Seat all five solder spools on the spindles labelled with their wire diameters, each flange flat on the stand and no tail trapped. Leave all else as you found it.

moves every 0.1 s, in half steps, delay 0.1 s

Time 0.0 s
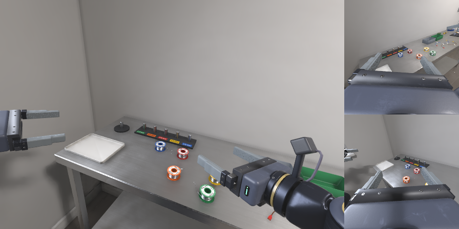C523 R533557331452515586588508548110e534554207 L425555353578512562559519422110e364568243

hold
R500496500 L500496500
R500490500e500490500 L500490500e500490500
R502480501e500478500 L502480501e500480500
R502470501e500468500 L502470501e500468500
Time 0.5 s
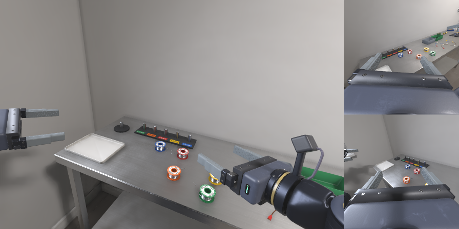C523 R533555331452515586588508548110e534554207 L425554353578512562559519422110e364568243

R500462500e500462500 L500462500e500462500
R500454500e500458500 L500454500e500456500
R500446500e499454502 L500446500e502452501
R500448500e499454502 L502448501e502452501
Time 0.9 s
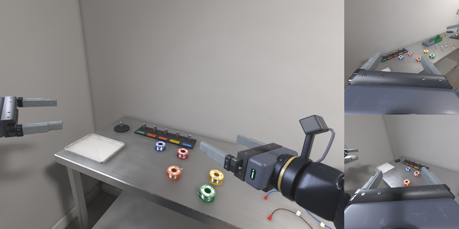C523 R533547331452515586588508548110e534546207 L425545353578512562559519422110e364560243

R499450502e499454502 L499450502e502454501
R499460502e500458500 L499458502e500458500
R500460500e500458500 L500460500e500458500
R500458500e500458500 L500460500e500458500
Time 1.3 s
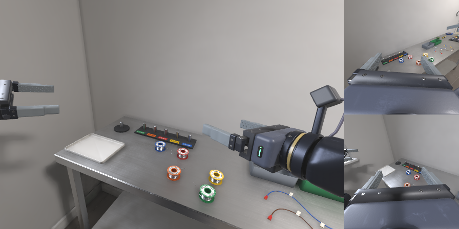C523 R533537331452515586588508548110e534536208 L425535353578512562559520422110e365550243

R502454501e500456500 L500454500e500456500
R502458501e502456501 L500456500e500456500
R500458500e500458500 L502458501e500458500
R500460500e500460500 L499460502e500460500
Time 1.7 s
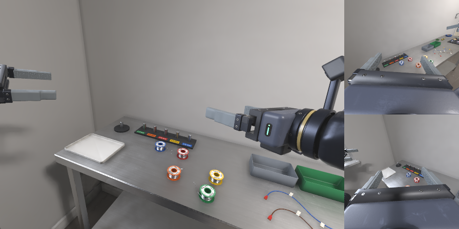C523 R533527331452515586588508548110e534527208 L425526353578512562559520422110e365541243

R500458500e500458500 L499458502e500458500
R500456500e500458500 L500456500e500458500
R500458500e500458500 L502458501e500458500
R502460501e500458500 L502460501e500460500
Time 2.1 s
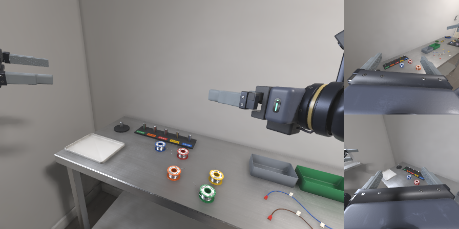C523 R533518331452515586588507548110e534518208 L425516353578512562559520422110e365532243

R501460503e502458501 L500460500e500460500
R499458502e502458501 L500458500e498460499
R500458500e500458500 L500458500e500458500
R500460500e500458500 L500458500e500458500
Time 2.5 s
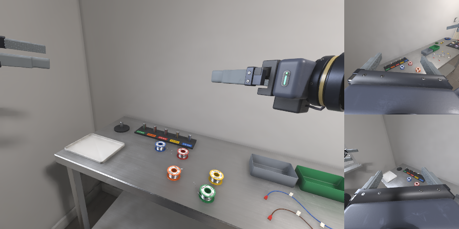C523 R533510331452515586588508548110e534510208 L425508353578512562559520422110e365523243

R500458500e500458500 L502458501e500458500
R500458500e500458500 L502458501e500458500
R502460501e500458500 L500462500e498460499
R502468501e503460499 L499470502e497462498
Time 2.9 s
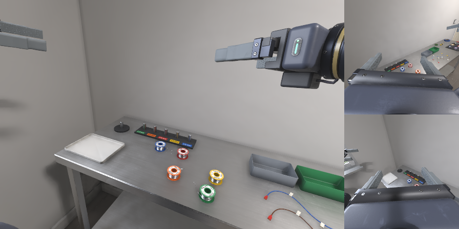C523 R533501331452515586588508548110e534501208 L425499353578512562559520422110e365514243

R500480500e503470499 L499478502e496472500
R500488500 L502488501e498486499
hold
hold
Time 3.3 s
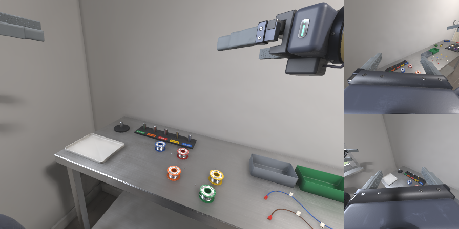C523 R533497331452515586588508548110e534494207 L425496353578512562559520422110e364508243

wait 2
L503500499500500500475
L509506501499502502500
L523520500497502505500
L539536500495504509500
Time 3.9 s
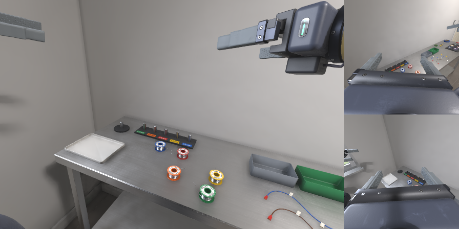C523 R533497331452515586588508548110e534494207 L425496353578512562559520422110e364508243

L560554501493506512500
L576566501490510513500
L582572500489510514500
L582576500491510515500
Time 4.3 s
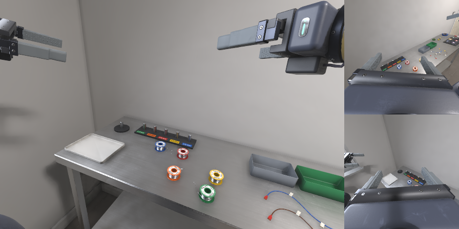C523 R533497331452515586588508548110e534494207 L438507353579522557554520418110e365504247

L584578499490510517500
L585578497490510517500e510454569
L584578499490510517500
L582574500491510515500
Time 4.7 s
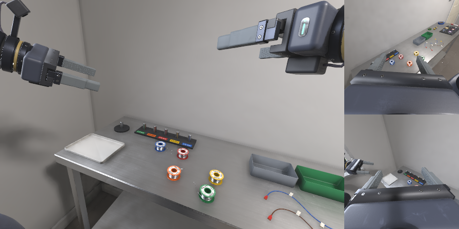C523 R533497331452515586588508548110e534494207 L456523353580536549545520413085e367495258

L584576499488510516500
L583574498488510516500
R500500500 L583576498491510515500
L583574498491510515500
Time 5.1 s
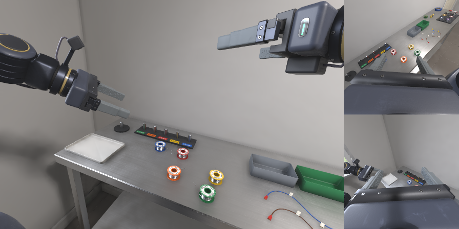C523 R533497331452515586588508548110e534494207 L473539352578549540536517408085e375484278

L580574499491510515500
L580572499491510515500
L583574498490510517500
L583574498489510514500
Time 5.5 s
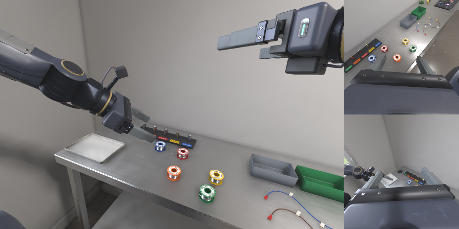C523 R533497331452515586588508548110e534494207 L491556352574560530527514405085e393477299

L582574500489510514500
L577572499489510514500
L581572497491510515500
L581572497491508515500
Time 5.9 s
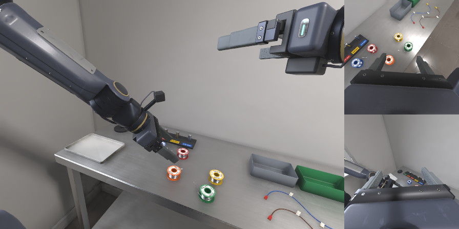C523 R533497331452515586588508548110e534494207 L506570352569569521520510402085e417477315

L580572499491510515500
L578570498491510515500
L570564500492508514500
L559554498493506512500
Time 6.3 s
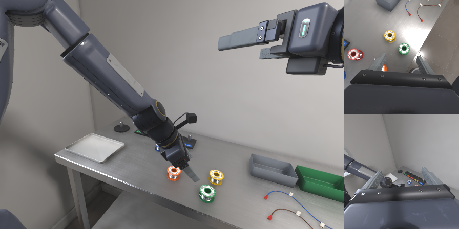C523 R533497331452515586588508548110e534494207 L526588351560580510511504401085e444484320

L542538499495506509500
L526522499497504505500
L509508501
L501500498
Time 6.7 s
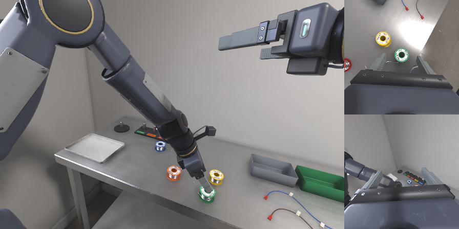C523 R533497331452515586588508548110e534494207 L536597351554584504506501400085e459491320

hold
hold
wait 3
L496496500
hold
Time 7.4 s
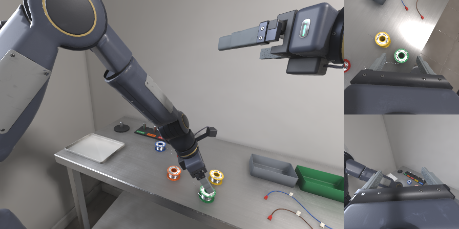C523 R533497331452515586588508548110e534494207 L536598351554584504506500400085e460491320

hold
hold
L504510498
L510522499498500499500
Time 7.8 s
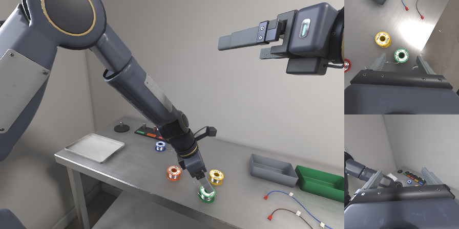C523 R533497331452515586588508548110e534494207 L536597351554584504506500400085e459491319

L517538499
L519548500
L515548498
L507542500
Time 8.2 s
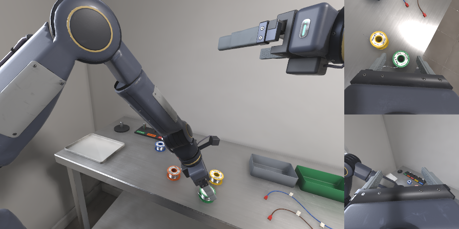C523 R533497331452515586588508548110e534494207 L540606351554584503506499400085e464496324

L501532498
L498524499
L497512498
hold
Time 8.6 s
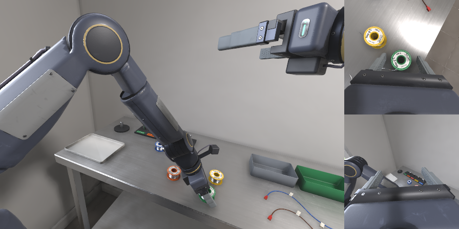C523 R533497331452515586588508548110e534494207 L541613351554584503506499400085e466501329

hold
L498498499500500500460
L498500499500500500460
L498500499500500500460
L498500499500500500460
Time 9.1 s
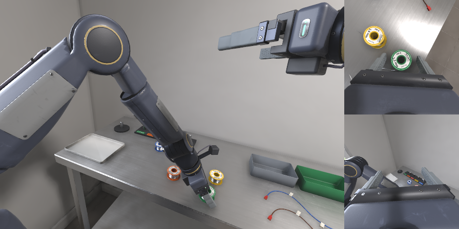C523 R533497331452515586588508548110e534494207 L541613351554584503506499400078e466502329

L498498499500500500460
L498500499500500500490
L498500499500500500490
L498500499500500500490
hold
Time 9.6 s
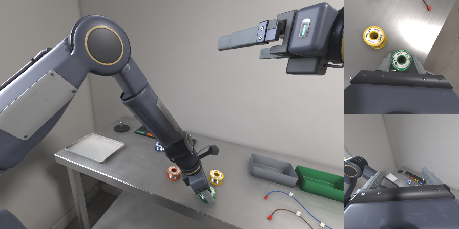C523 R533497331452515586588508548110e534494207 L541613351554584503506499400054e466502329

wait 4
L497482498
L496460500500498500500
L495430504501492498500
L490412513501484498500
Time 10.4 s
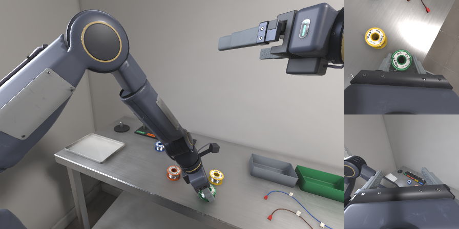C523 R533497331452515586588508548110e534494207 L541610351554584503507499400054e465499326

L478418533500480500500
L462440556500480500500
L450466580500480500500
L440486593500478500500
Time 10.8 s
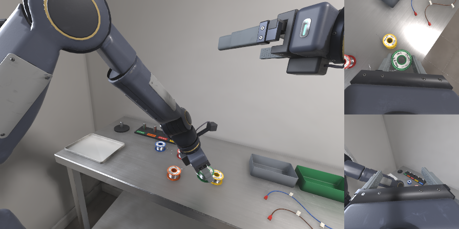C523 R533497331452515586588508548110e534494207 L538595356554584509518499402054e461491316

L436496599500476500500
L435498598500476500500
L436498597502478501500
L435498598502478501500
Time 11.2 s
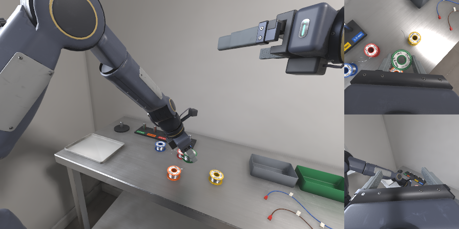C523 R533497331452515586588508548110e534494207 L524593378551584519536499407054e457491322

L436498597501478498500
L433498597501476498500
L434498596500476500500
L436498597500478500500
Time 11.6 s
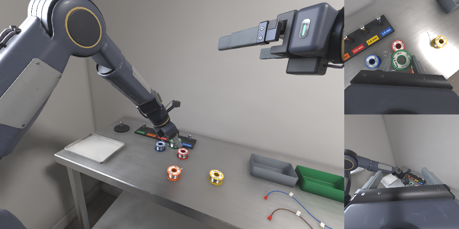C523 R533497331452515586588508548110e534494207 L510593400547584527551499414054e454494330

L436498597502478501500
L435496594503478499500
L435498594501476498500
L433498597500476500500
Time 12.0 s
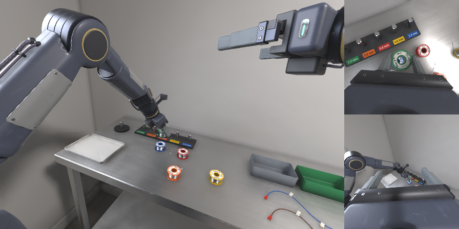C523 R533497331452515586588508548110e534494207 L499593418542584534563500422054e453499338

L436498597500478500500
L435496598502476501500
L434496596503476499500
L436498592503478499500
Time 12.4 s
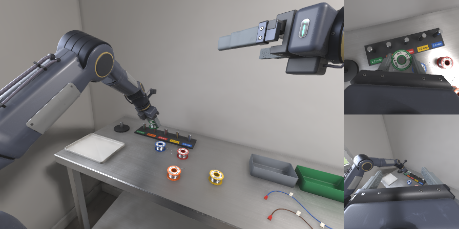C523 R533497331452515586588508548110e534494207 L483593442535584541577499436054e452509348

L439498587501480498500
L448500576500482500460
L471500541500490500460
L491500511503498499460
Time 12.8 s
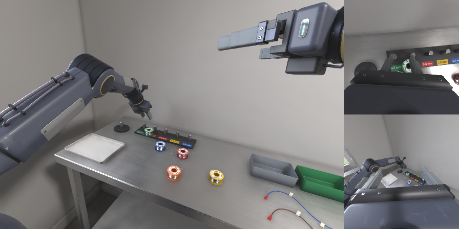C523 R533497331452515586588508548110e534494207 L471593460529584546585499448044e448522358

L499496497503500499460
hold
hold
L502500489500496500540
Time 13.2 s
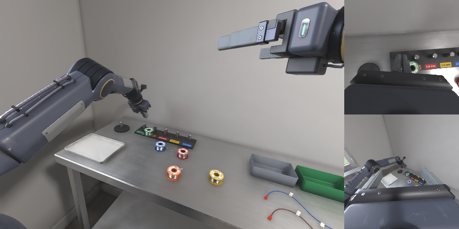C523 R533497331452515586588508548110e534494207 L470593462528584547586499449000e447523359

L505502475500492500540
L512504456500486500540
L515508444500482500540
L515506444501480503540
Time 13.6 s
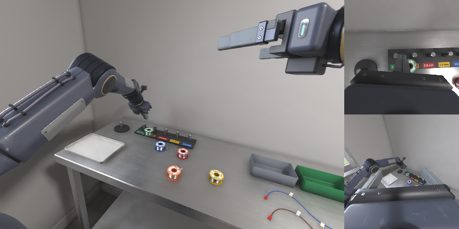C523 R533497331452515586588508548110e534494207 L471594457526584548589499454007e451518355

L511506451501482503540
L507504469500488500540
L504502481500494500534
L501500491
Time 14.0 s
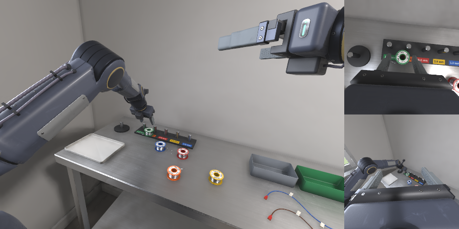C523 R533497331452515586588508548110e534494207 L474595447519584551594500465065e458512346

hold
hold
hold
L500510504
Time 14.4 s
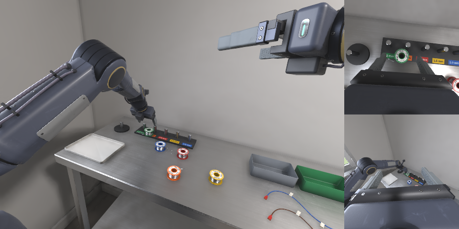C523 R533497331452515586588508548110e534494207 L475595446518584552594500466085e459512346

L502522508498500499500
L505538515
L508546518
L505548515
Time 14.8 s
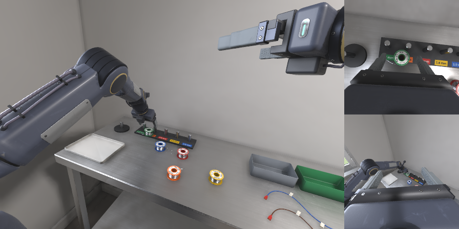C523 R533497331452515586588508548110e534494207 L476601449518584551594500466085e459516348

L502542508
L500532500
L498524499
L498514499
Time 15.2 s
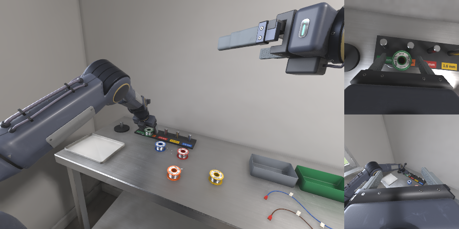C523 R533497331452515586588508548110e534494207 L476609451519584551594500466085e460522352

hold
hold
L499496497500500500460
L499498497500500500460
L498500499500500500460
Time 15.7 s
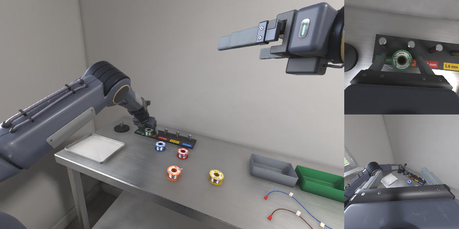C523 R533497331452515586588508548110e534494207 L476611451519584551594500466085e460523352

hold
hold
L498498499500500500460
L498498499500500500460
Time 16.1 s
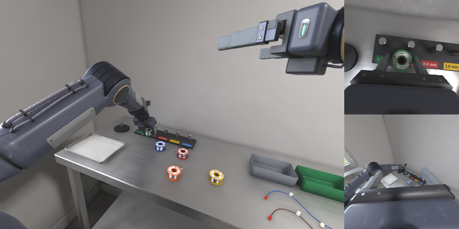C523 R533497331452515586588508548110e534494207 L476611451519584551594500466055e460524353

L498498499501500498490
L499498497501500498490
L497498498500500500490
hold
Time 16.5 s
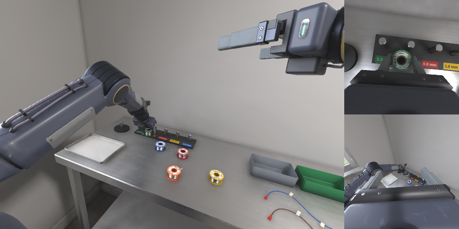C523 R533497331452515586588508548110e534494207 L477611451519584551594499466053e460523353

L498498499
hold
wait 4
L498480499
L496460502
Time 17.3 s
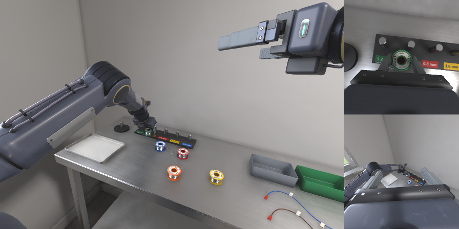C523 R533497331452515586588508548110e534494207 L476611451519584551594500466053e460524353

L489436514500504500500
L480424530500506500500
L466430550500508500500
L464454557500508500500
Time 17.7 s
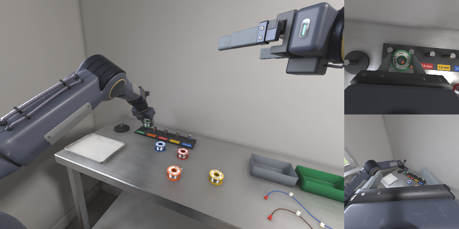C523 R533497331452515586588508548110e534494207 L474599454520584550593500464053e457520352

L470486547
L479508532
L489514514503502499500
L495512504
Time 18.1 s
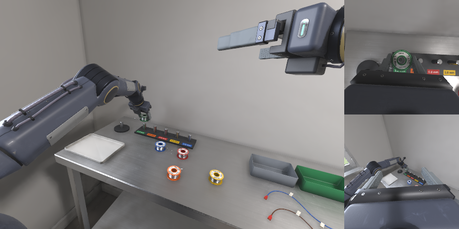C523 R533497331452515586588508548110e534494207 L468595464521584549592500460053e450526359

hold
hold
hold
L499506497
L502516497498500499500
